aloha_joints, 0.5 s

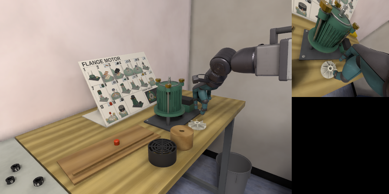R joints 11 82 34 -23 -51 40, 643 -158 897, 0 0 -100, 75 -66 0, 20, tips 15 21 122, 15 74 123, 7 37 87, -9 32 78, -18 32 70. Torso joints 667. Base. Camera 387 511 1194, 58 -74 -33, -80 -60 -4
[0.191, 1.434, 0.034, -0.397, -0.896, 0.695, 0.21, 0.015, 0.021, 0.122, 0.015, 0.074, 0.123, 0.007, 0.037, 0.087, -0.009, 0.032, 0.078, -0.018, 0.032, 0.070, 0.667, 0.000, 0.000, 0.000]

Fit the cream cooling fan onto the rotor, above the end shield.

[0.187, 1.356, 0.045, -0.421, -0.831, 0.731, 0.21, 0.015, 0.021, 0.123, 0.015, 0.074, 0.123, 0.007, 0.037, 0.087, -0.009, 0.032, 0.078, -0.018, 0.032, 0.070, 0.667, 0.000, 0.000, 0.000]
